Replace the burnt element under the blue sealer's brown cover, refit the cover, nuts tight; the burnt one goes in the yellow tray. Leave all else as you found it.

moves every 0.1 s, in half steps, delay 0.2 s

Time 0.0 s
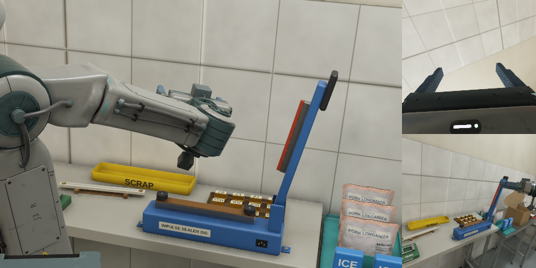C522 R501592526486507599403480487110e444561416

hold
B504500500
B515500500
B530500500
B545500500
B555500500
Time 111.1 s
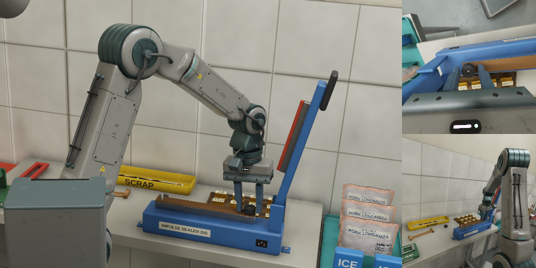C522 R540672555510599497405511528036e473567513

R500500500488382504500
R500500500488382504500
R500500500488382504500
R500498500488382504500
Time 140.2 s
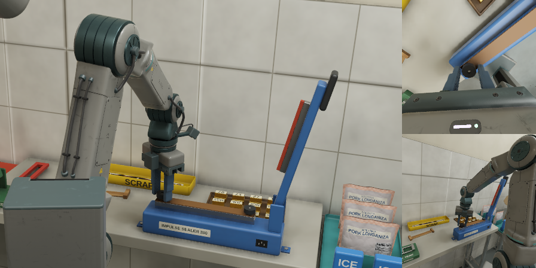C522 R487672569500600500579500439036e465562500

R500500500500382500500
R500500500498382500500
R500498500500382500500
R500500500500382500500
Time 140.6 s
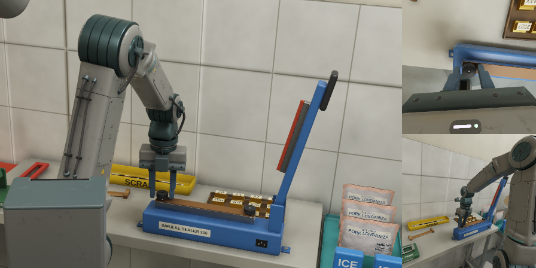C522 R487672569500600500599500516036e466562500

R500500500500382500500e515502496
R500500500498382500500
R502498500500382500500
R500500500500382500500
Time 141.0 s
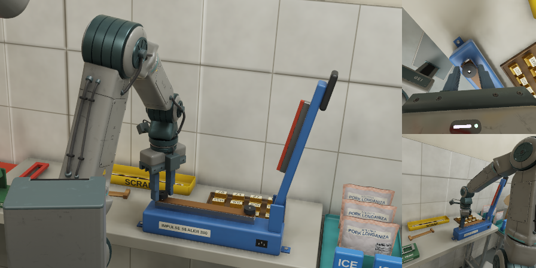C522 R487672569500600500556500583036e468562499

R500500500500386500500
R500500500500404500500
R500500500500428500464
R500500500500460500500
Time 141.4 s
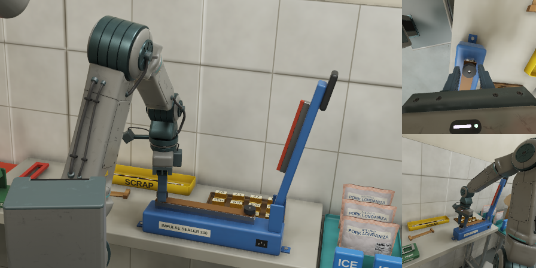C522 R487671569500600500483500598036e470563498

hold
hold
hold
hold
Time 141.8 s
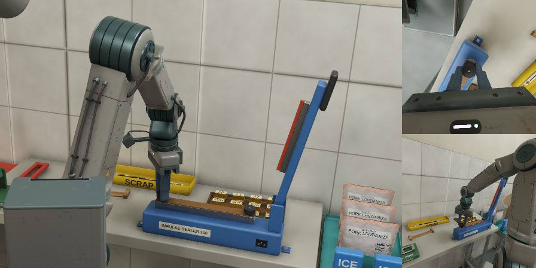C522 R487671569500600500465500594028e470563498

R500500500500546500500
R500500500500590500500
R500500500500616500500
R500500500500618500500
R500500500500618500500
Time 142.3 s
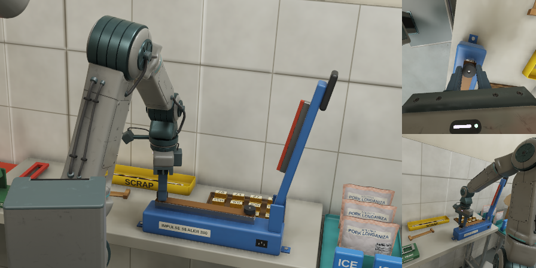C522 R487671569500600500514500599028e469562499

R500500500500618500500
R500500500500618500500e496500501
R500500500500618500500
R500500500500618500500
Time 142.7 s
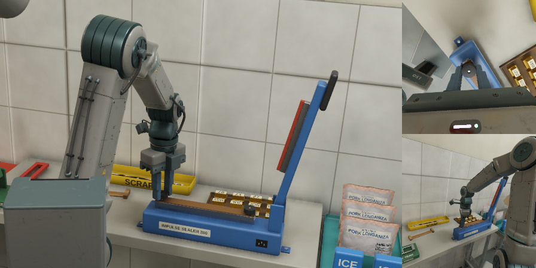C522 R487672569500600500582500557028e467562500

R500500500500618500500
R500500500500620500500
R502500500500620498500
R502500500500618498500
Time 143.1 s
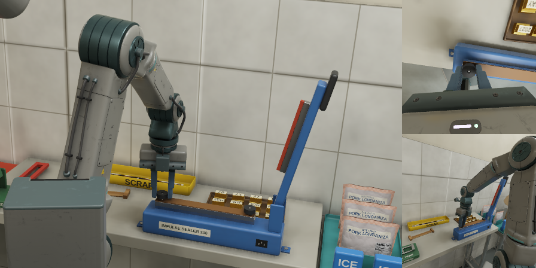C522 R487672569499600500598500479028e465562500

R502500500500618498500
R502500500500618498500
R502500500500618498500
R502500500500618498500
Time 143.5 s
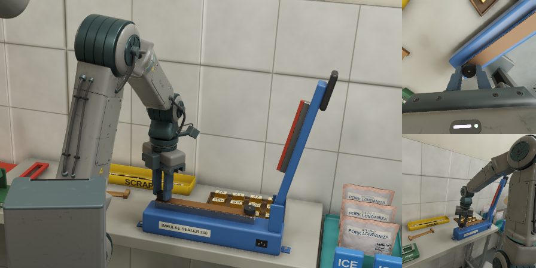C522 R487672569499600500551500414028e463562501

R502500500500618498500
R502500500500618498500
R502500500500618498500
R502500500500618498500e500500500
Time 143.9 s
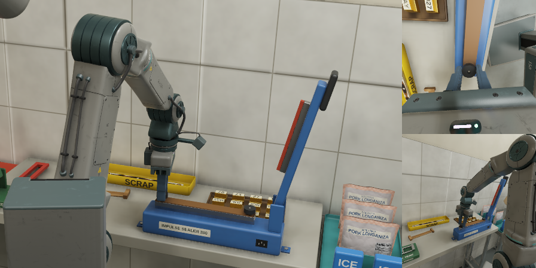C522 R487672569499600500473500404028e462562501

R502500500500614500500
R502500500500596500500
R500500500500572500510
R500500500500540500508
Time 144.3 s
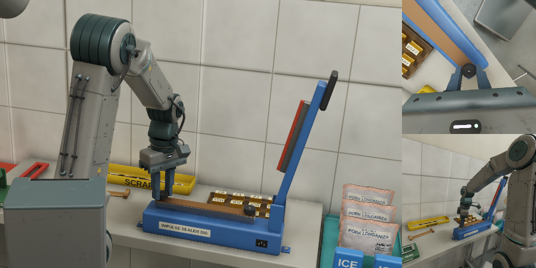C522 R487672569500600500414500449028e462562501

R500500500500516500500
hold
R500500500500492500500
R500500500500454500500
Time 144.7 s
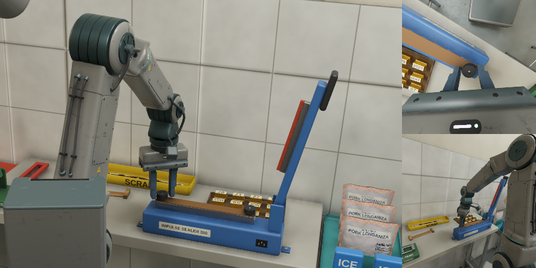C522 R487672569500600500406500466036e461562501

R500500500500412500500
R500500498498388500500
R500500500498382500500
R500500500500382500500
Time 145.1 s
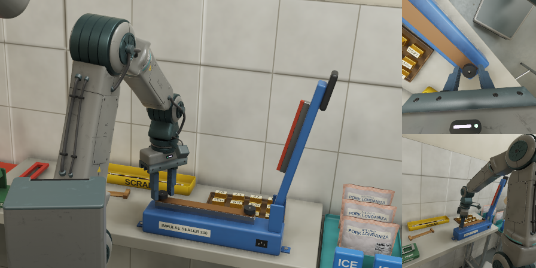C522 R487672569500600500433500425036e462562501

R500500500500382500500
R500498500500382500500
R500498500500382500500e512500496
R500500500500382500500
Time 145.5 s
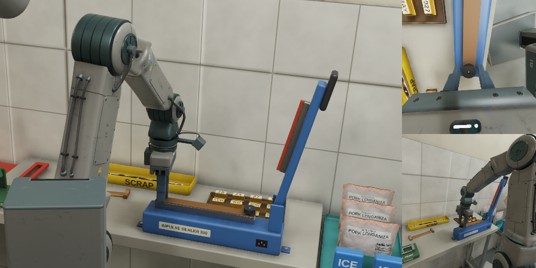C522 R487672569500600500509500400036e462562501

R500500498500382500500
R498500500498382500500
R500500500498382500500
R502500502500382500500
